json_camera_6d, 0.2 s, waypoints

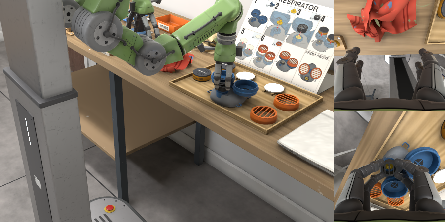R 186 -91 1412, 0 86 51, 19 -50 85, 20, tips 19 -18 146, 18 18 146, -18 19 146, -18 -19 146. L -91 -284 1603, 0 86 51, 61 40 -68, 126, tips 18 74 147, 18 -74 147, -18 -74 147, -18 74 147. Base. Camera 716, 0 -86 -51
{"right": {"position": [0.186, -0.091, 1.412], "rotation": [-0.981, -0.100, 0.165, 0.193, -0.498, 0.845], "gripper": 0.020, "thumb": [0.019, -0.018, 0.146], "index": [0.018, 0.018, 0.146], "middle": [-0.018, 0.019, 0.146], "ring": [-0.018, -0.019, 0.146]}, "left": {"position": [-0.091, -0.284, 1.603], "rotation": [0.791, -0.309, 0.528, 0.611, 0.403, -0.681], "gripper": 0.126, "thumb": [0.018, 0.074, 0.147], "index": [0.018, -0.074, 0.147], "middle": [-0.018, -0.074, 0.147], "ring": [-0.018, 0.074, 0.147]}, "base": [0.000, 0.000, 0.000]}

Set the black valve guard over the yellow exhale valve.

{"right": {"position": [0.186, -0.089, 1.413], "rotation": [-0.981, -0.099, 0.166, 0.193, -0.500, 0.844], "gripper": 0.021, "thumb": [0.019, -0.019, 0.146], "index": [0.018, 0.019, 0.146], "middle": [-0.018, 0.020, 0.146], "ring": [-0.018, -0.020, 0.146]}, "left": {"position": [-0.091, -0.284, 1.603], "rotation": [0.791, -0.308, 0.528, 0.611, 0.403, -0.681], "gripper": 0.126, "thumb": [0.018, 0.074, 0.147], "index": [0.018, -0.074, 0.147], "middle": [-0.018, -0.074, 0.147], "ring": [-0.018, 0.074, 0.147]}, "base": [0.000, 0.000, 0.000]}
